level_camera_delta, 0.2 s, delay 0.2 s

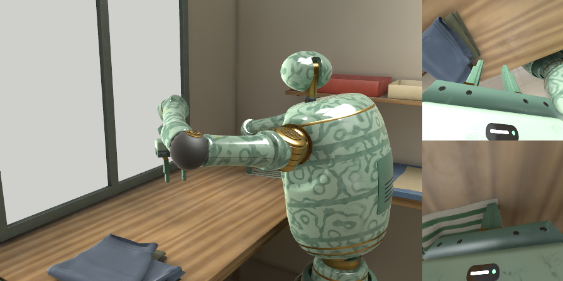R 178 672 2039, 0 100 1, -90 0 43, 0. L -111 448 1301, 1 100 0, 96 -1 28, 41. Base. Camera 685, 0 25 97, 100 1 0

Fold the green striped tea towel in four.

R461504450500485500501 L500500501 B500500500
